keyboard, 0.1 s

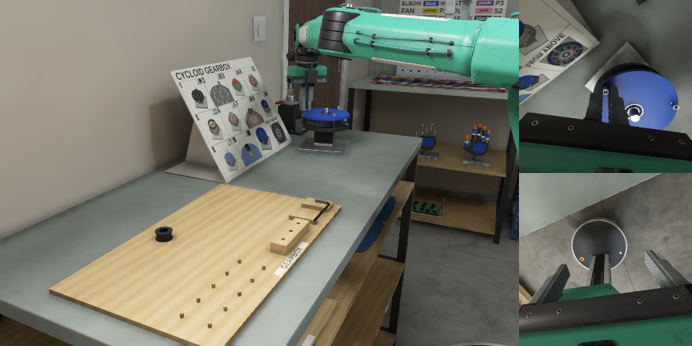R 500 25 1221, -1 100 -1, 62 1 78, 110. L 141 275 1390, -1 100 0, 95 1 30, 9. Base. Camera 403, 0 33 94, 100 0 0

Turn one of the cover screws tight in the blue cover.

L> q12 z10
